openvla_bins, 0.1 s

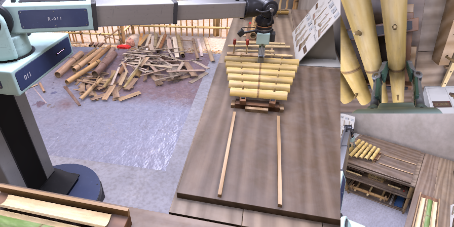R 394 -232 1358, 7 82 56, 26 -56 79, 46. Camera 670, -6 -83 -56

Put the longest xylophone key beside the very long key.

127 117 120 128 128 128 122
